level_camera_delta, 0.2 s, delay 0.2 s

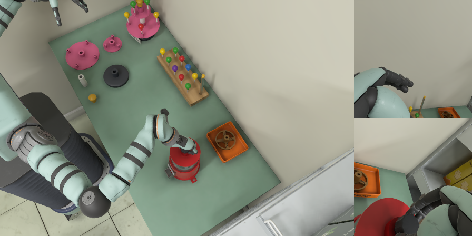R 26 1095 343, -1 100 1, 95 1 -31, 25, tips 14 21 104, 18 58 105, 4 59 104. L -346 812 708, 51 53 -68, -81 2 -59, 81, tips 13 10 103, 18 -89 104, 3 -89 105. Camera 1335, 0 92 39, 100 0 0

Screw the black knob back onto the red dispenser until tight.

R502499499498568499486t500501500i500499500m500500500 L501500500500500500500
